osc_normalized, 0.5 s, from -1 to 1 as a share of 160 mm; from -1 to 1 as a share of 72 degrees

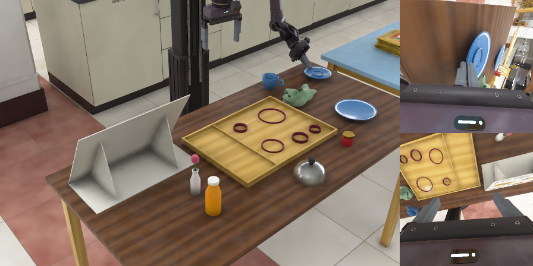R 475 -216 439, 0 0 -100, 0 -100 0, 110. L 158 516 24, 83 -1 -56, 56 -1 83, 2. Base. Camera 1682 -1038 1062, -71 43 -56, 53 85 -1

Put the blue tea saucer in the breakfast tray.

[0.000, 0.000, 0.000, 0.000, 0.000, 0.000, -1.00, 0.049, -0.065, 0.144, -0.002, 0.004, -0.007, 1.00, 0.000, 0.000, 0.000]
